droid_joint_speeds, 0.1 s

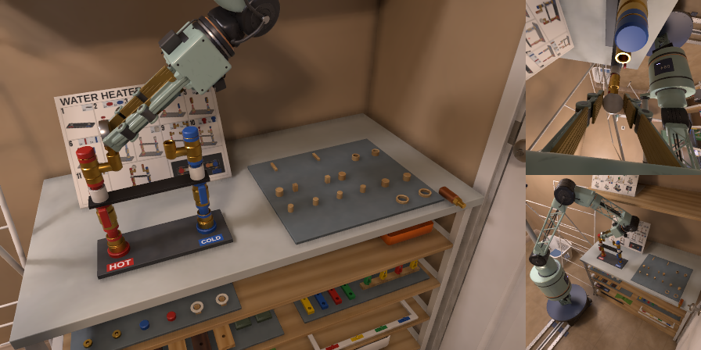R joints 13 35 96 26 99 -155, 609 17 305, -58 59 -57, -71 -70 0, 48. Torso joints 11. Base. Camera 128 -505 623, 75 35 -55, 40 -92 -4

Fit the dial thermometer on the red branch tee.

[0.00, 0.02, 0.02, 0.00, -0.04, -0.02, 0.78, 0.000, 0.000, 0.000, 0.00]
